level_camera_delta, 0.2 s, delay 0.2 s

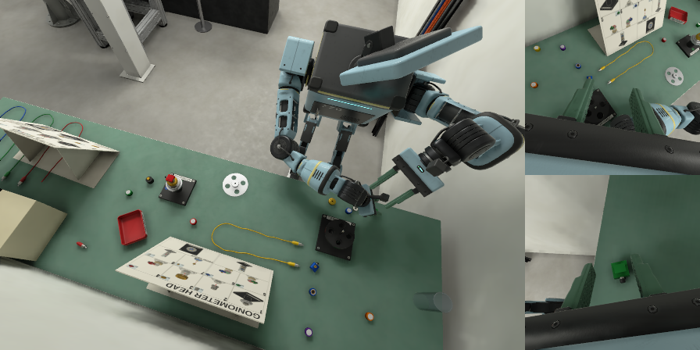R 482 928 312, 74 67 -2, -2 0 -100, 49. L 323 582 228, -62 71 -33, -47 1 88, 48. Base. Camera 986, 2 90 43, 100 -3 0

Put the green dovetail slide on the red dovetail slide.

R500502499500500500500 L500500500 B500500500
